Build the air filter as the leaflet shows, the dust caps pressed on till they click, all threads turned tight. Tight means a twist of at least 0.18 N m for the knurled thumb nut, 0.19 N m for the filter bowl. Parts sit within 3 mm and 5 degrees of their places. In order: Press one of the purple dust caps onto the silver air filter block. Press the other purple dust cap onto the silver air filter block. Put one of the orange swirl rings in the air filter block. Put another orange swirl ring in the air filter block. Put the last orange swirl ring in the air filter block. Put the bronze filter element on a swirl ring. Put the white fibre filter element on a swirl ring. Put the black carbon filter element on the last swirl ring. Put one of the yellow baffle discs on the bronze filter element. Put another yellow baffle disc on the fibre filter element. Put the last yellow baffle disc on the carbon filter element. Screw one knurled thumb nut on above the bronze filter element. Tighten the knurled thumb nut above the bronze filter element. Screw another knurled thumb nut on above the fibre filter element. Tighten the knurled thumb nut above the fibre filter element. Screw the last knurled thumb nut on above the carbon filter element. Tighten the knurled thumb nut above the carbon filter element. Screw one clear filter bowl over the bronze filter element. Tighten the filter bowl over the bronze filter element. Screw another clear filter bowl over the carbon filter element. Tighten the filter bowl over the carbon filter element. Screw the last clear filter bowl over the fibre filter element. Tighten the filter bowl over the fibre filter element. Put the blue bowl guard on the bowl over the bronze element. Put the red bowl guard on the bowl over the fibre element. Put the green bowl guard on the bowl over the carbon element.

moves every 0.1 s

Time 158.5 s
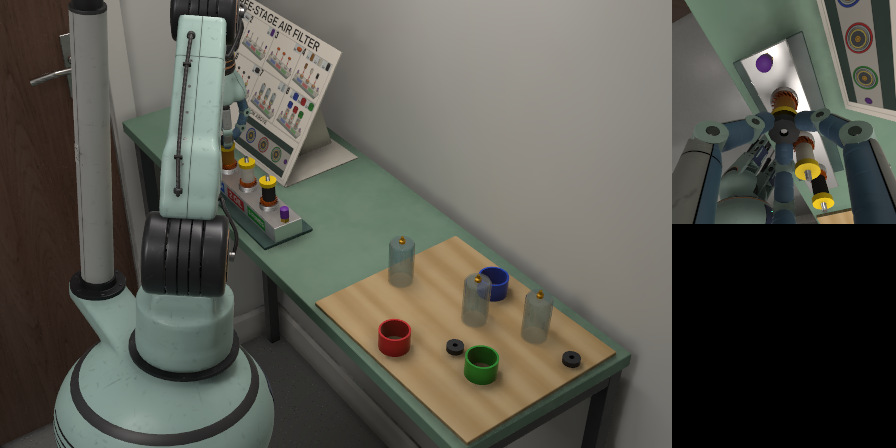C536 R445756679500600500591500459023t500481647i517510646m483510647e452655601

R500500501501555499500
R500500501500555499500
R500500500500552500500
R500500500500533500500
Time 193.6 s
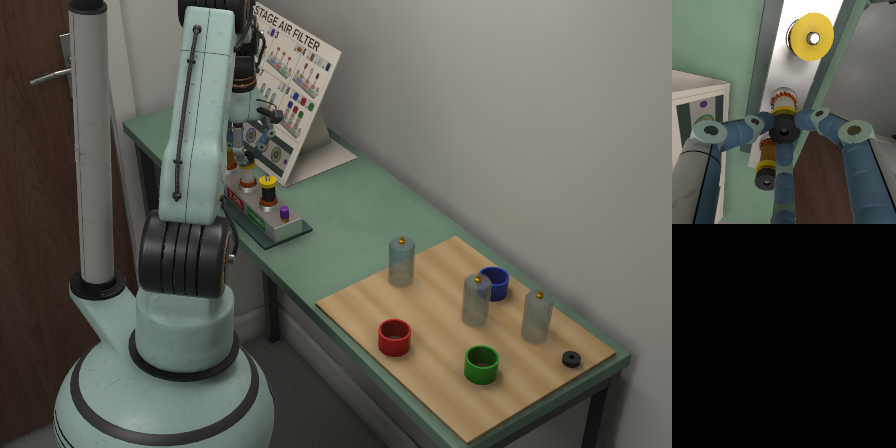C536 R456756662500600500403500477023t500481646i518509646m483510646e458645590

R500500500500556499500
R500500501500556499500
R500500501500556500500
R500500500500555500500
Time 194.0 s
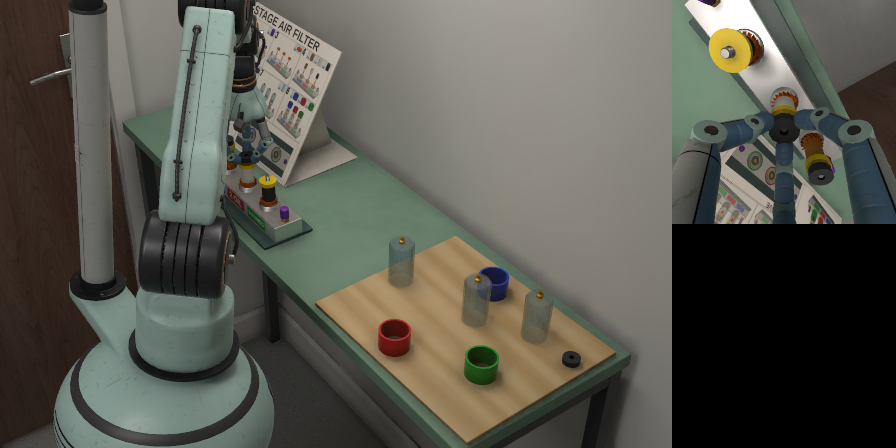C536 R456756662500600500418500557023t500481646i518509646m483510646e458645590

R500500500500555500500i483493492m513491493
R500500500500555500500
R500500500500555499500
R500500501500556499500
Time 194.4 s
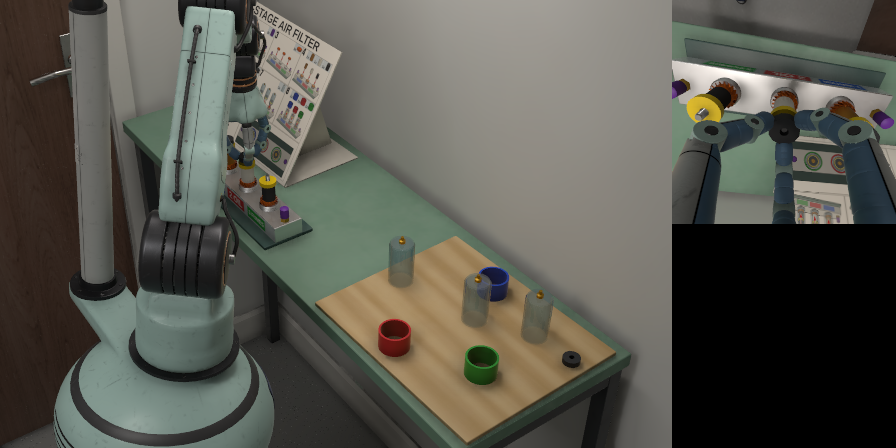C536 R456756662500600500487500599023t500481646i518509646m483510646e458645590

R500500501500555500500
R500500501500557500500
R500500500500557499500
R500500500500555499500
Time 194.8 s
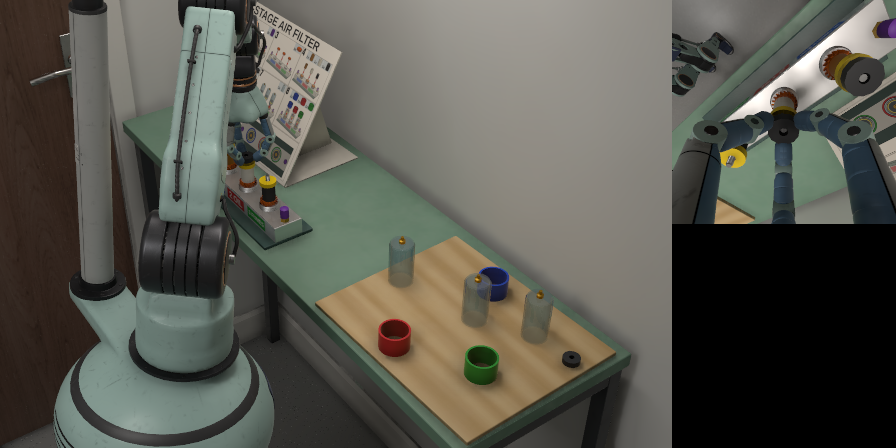C536 R456756662500600500565500576023t500481646i517509646m482510646e458645590

R500500501500555500500
R500500501500555500500
R500500500500556499500
R500500500500556499500t500513494i486491493
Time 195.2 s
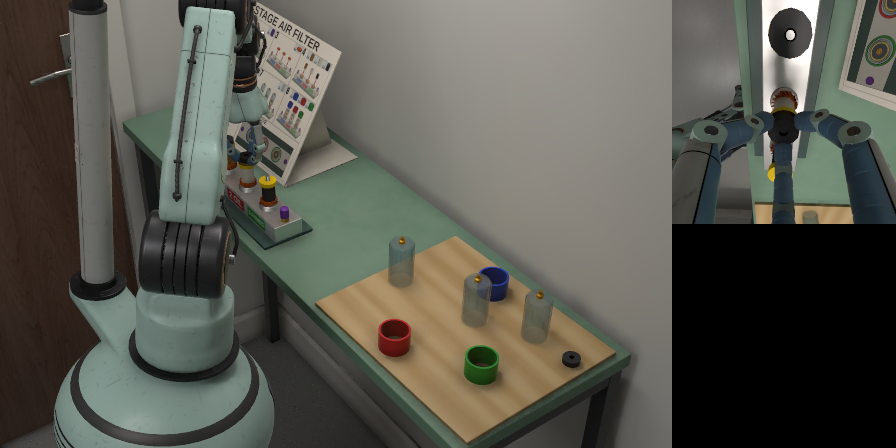C536 R456756662500600500600500502023t500481646i517510646m482510646e458645590

R500500500500555499500
R500500500500556499500
R500500500500556499500
R500500501500556499500
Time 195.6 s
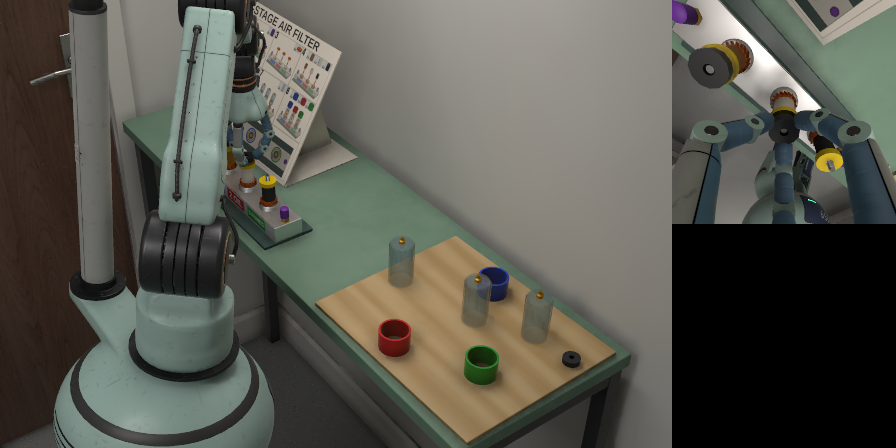C536 R456756662500600500569500428023t500481646i517509646m482510646e458645590

R500500501500552499500
R500500500500533500500
hold
Ri485491492m513490492
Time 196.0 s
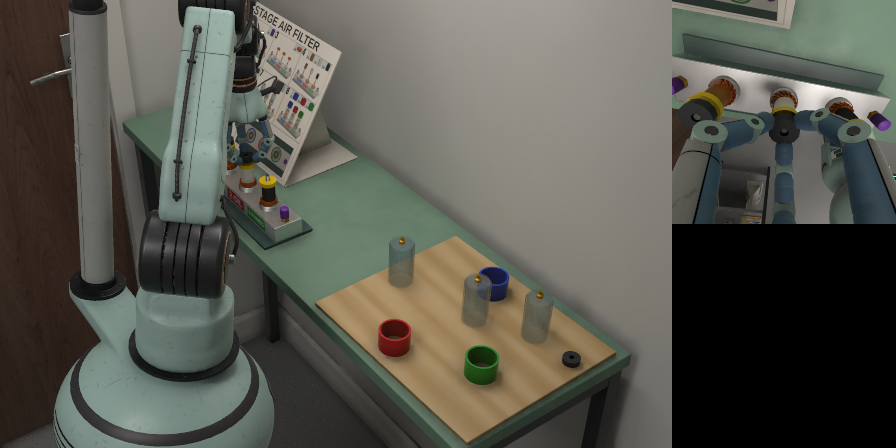C536 R456756662500600500526500403023t500481646i517510647m482510646e458645590

hold
Rt500509495i488493494m510492494
Rt500503499i496498499m504498499
R500500500500498500500t500499500i501501500m499501500
R500500501500490500500t500497500i503502500m498502500
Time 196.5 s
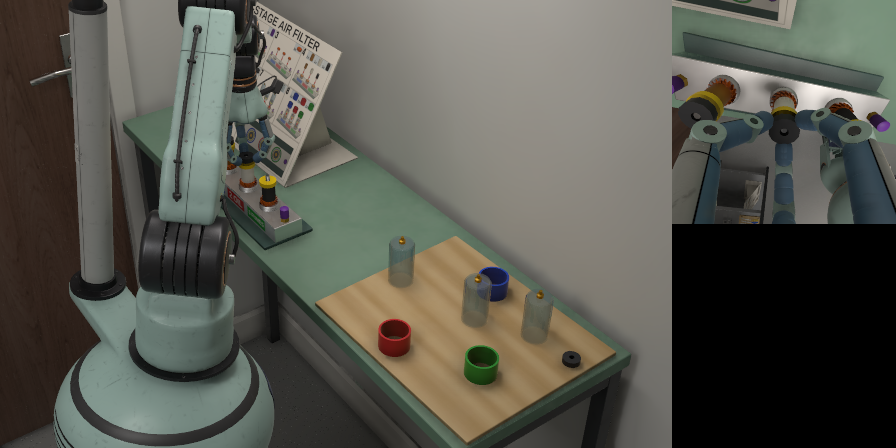C536 R456756662500600500527500404025t500480646i518510647m481511646e458645590

R500501500500479500500t500496500i503502500m497502500
R500501500500463500500i503501500
R500500500500449501500
R500500500500443501500t500498500
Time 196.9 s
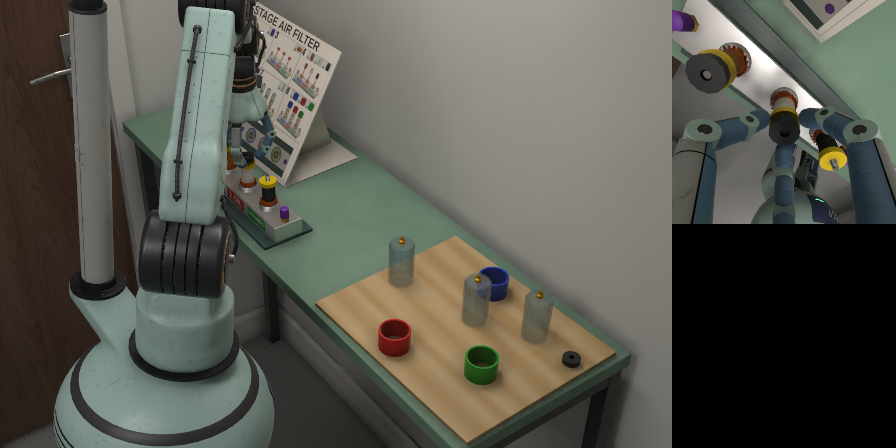C536 R456756662500600500579500438033t500476646i522512647m479512646e458645590

R500500500500443501500
R500500500500442501500
R500500500500443500500
R500500500500442500500
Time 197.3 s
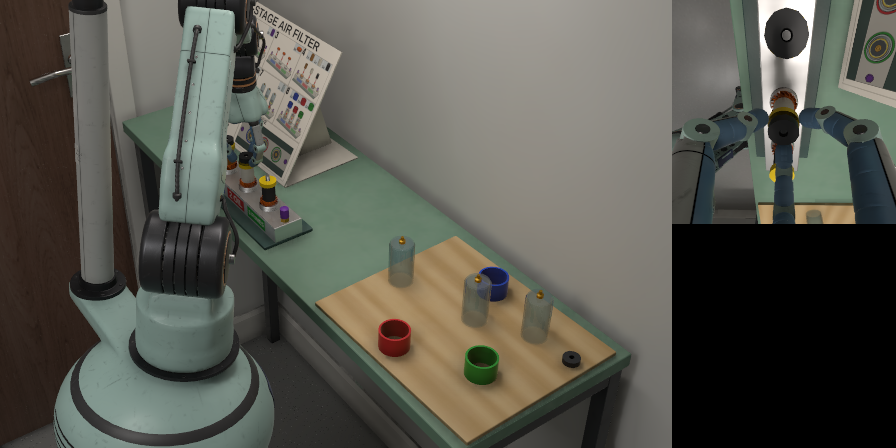C536 R456756662500600500599500510034t500475646i522512647m478512646e458645590

R500500500500442501500
R500500500500443501500
R500500500500442501500
R500500500500442501500
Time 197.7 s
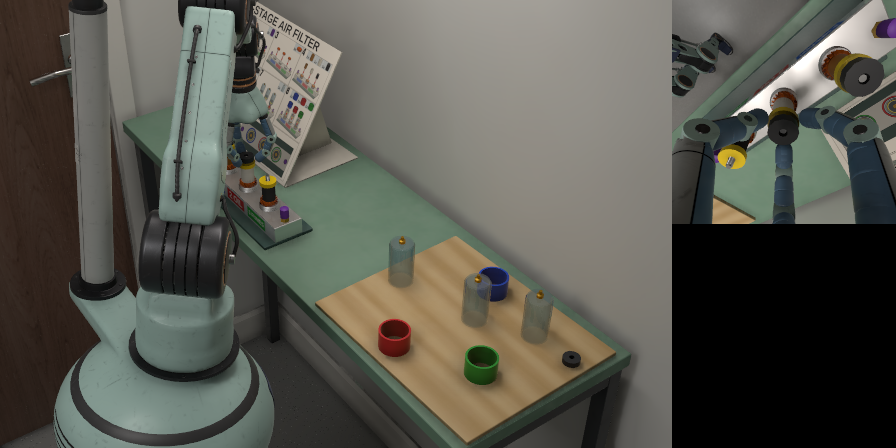C536 R456756662500600500557500582034t500475646i522512647m478512646e458645590

R500500500500441500500
R500500500500442500500
R500500500500442501500
R500500500500442501500
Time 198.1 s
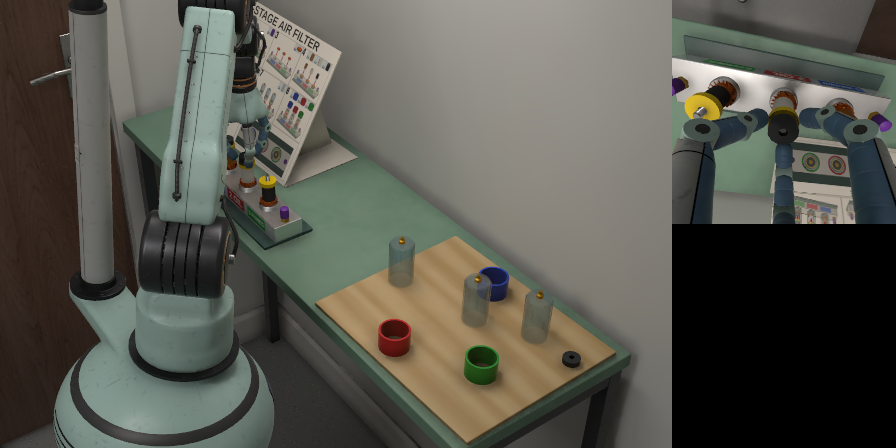C536 R456756662500600500464500593034t500475646i522512647m478512646e458645590

R500500500500441500500
R500500500500441500500
R500500500500443500500
R500500500500443500500
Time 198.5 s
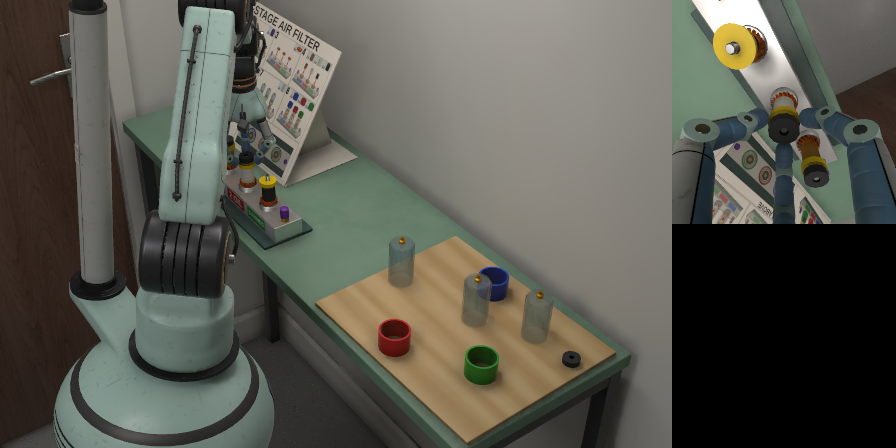C536 R456756662500600500405500532034t500475646i522512647m478512646e458645590

R500500500500442500500
R500500500500442501500
R500500500500442501500
R500500500500443500500
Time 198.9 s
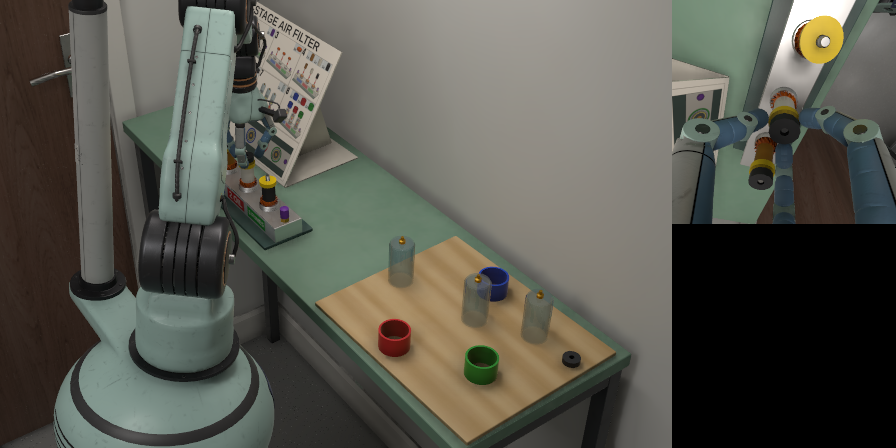C536 R456756662500600500414500448034t500475646i522512647m478512646e458645590

R500500500500442500500
R500500500500442500500
R500500500500445500500
R500500500500467500500
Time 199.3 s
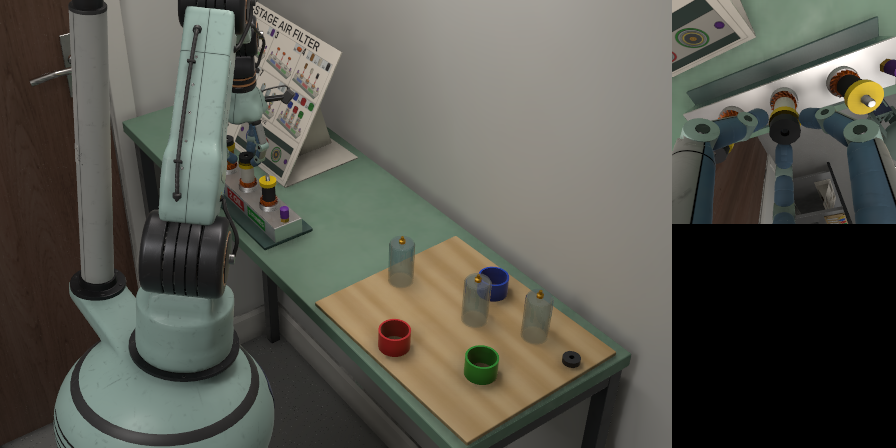C536 R456756662500600500478500402034t500475646i522512647m478512646e457645590

R500500500500489500500
hold
hold
Rt500504500i495497500m504498500
hold
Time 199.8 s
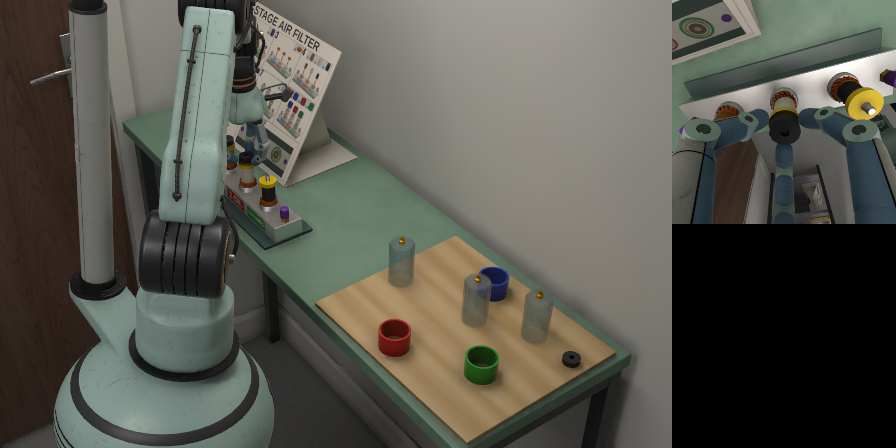C536 R456756662500600500482500402030t500477646i520511647m480512647e457645590

Rt500504500i495497499m504498500
Rt500504500i499500499m504497500
Rt500504500m500499500
Rt500502499i494497498m504498498
Rt500506497i488493495m509495495
Rt500508496i486492494m512493494
R500500500500512500500
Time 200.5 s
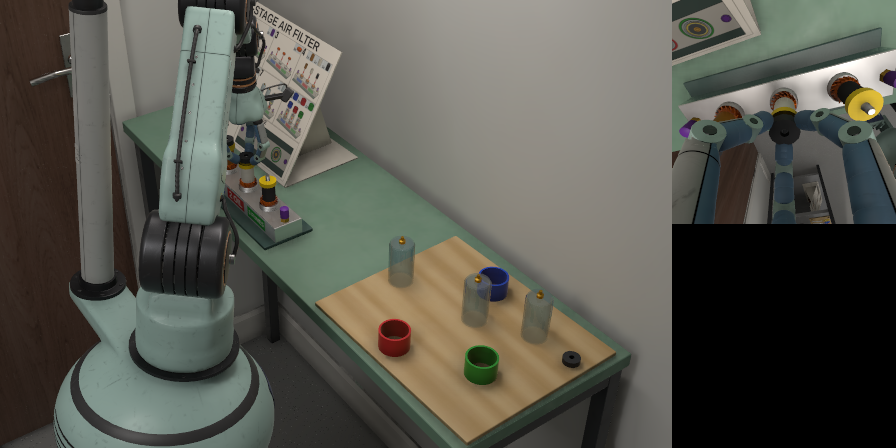C536 R456756662500600500482500402024t500480646i518510646m483510646e457645590

R500500500500534500500
R500500500500550500500
R500500500500555500500t500508496i486494494
R500500500500556499500t500510496i484494493m513492494
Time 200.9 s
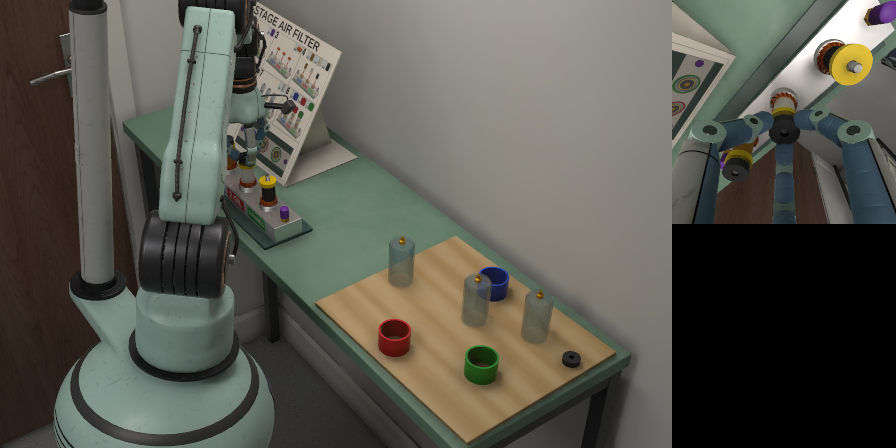C536 R456756662500600500426500433023t500480646i518509646m483510646e458645590

R500500501500555499500t500511495i483493492m515491492
R500500501500556500500i482492491
R500499500500556500500
R500499501500555499500i482493491
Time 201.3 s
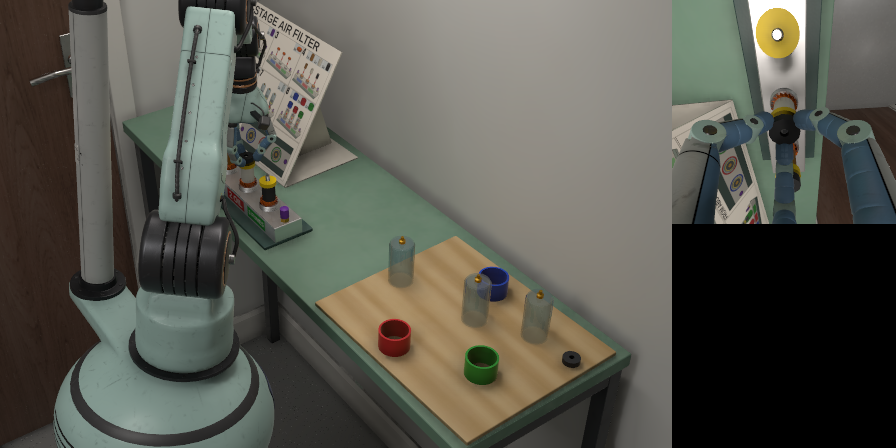C536 R456756662500600500400500509023t500480646i518509646m484510646e458645590

R500500501500556499500
R500500501500555500500
R500500501500555500500
R500500501500556499500
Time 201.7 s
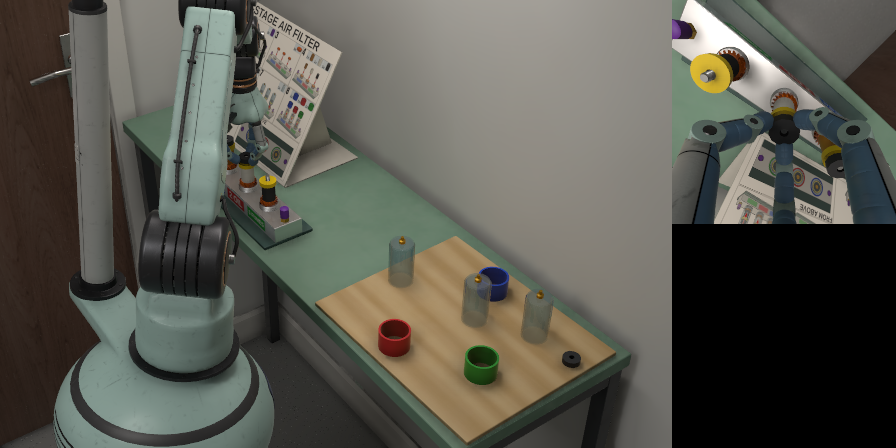C536 R456757662500600500440500580023t500480646i518508646m484510646e458645591

R500500501500556499500
R500500501500556500500
R500500501500556500500
R500499501500555499500t500512495i482495492m515491492
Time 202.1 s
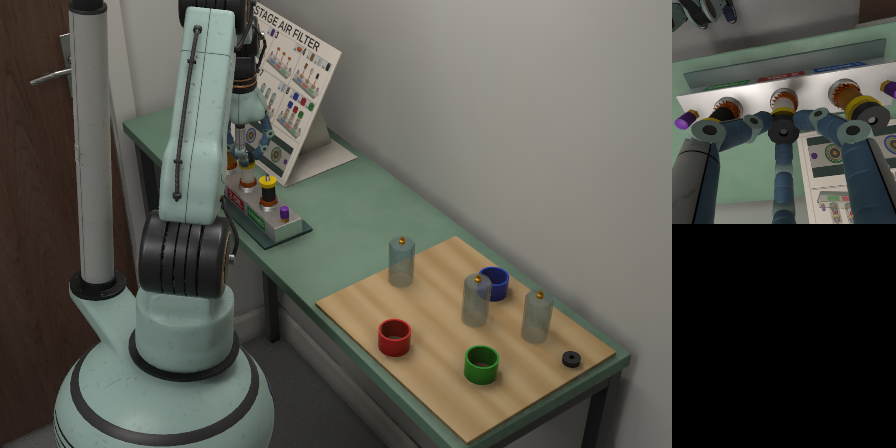C536 R456757662500600500519500598023t500480646i517508646m483509646e458645591

R500500500500556499500
R500500500500557499500
R500500500500557499500
R500500500500556499500
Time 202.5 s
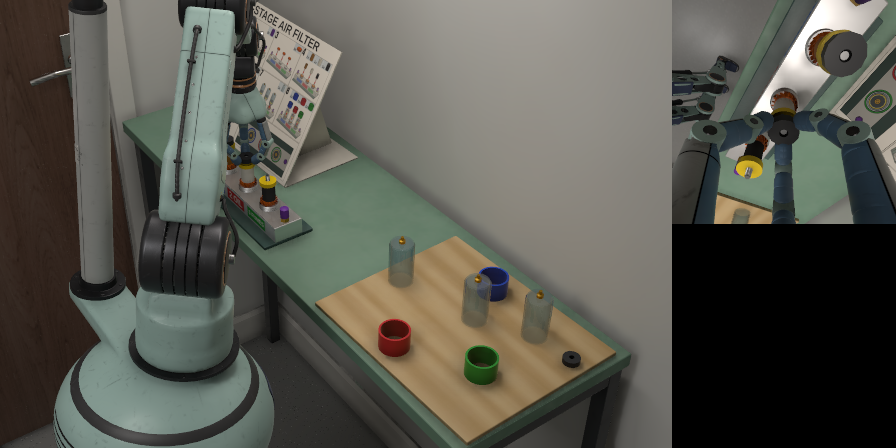C536 R456757662500600500586500551023t500480646i517509646m483509646e457645591

R500500500501556500500
R501500500501556500500
R501500500500556499500
R500500500500556499500
